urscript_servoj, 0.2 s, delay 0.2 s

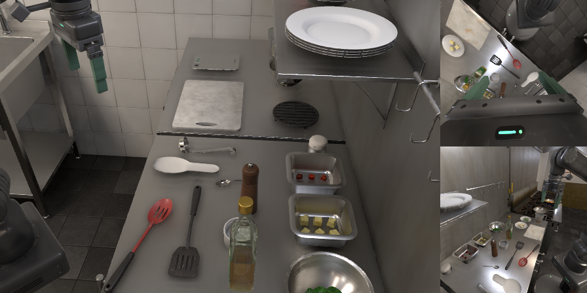R joints 22 0 66 0 114 -22, 314 -174 517, 0 0 -100, 0 100 0, 110. Torso joints 530. Camera 52 -891 905, 50 60 -62, 76 -65 0
servoj([0.3857, 0.0018, 1.1528, -0.0009, 1.9861, -0.3864])
rq_move(0)
set_torso([0.530])

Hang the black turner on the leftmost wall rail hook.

servoj([0.3955, 0.0077, 1.1968, 0.0168, 1.9313, -0.3288])
rq_move(93)
